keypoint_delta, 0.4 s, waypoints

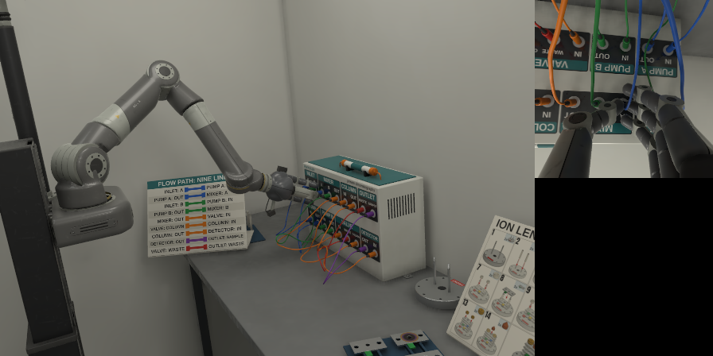R 98 479 1609, 81 40 42, -46 0 89, 1, tips 0 -12 175, 30 6 177, 0 13 178, -30 6 177. Base. Camera 689, -3 25 97, 99 11 0

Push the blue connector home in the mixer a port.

R500500500498500504502500496t500530483i500487494m500479492r500487494 B500500500
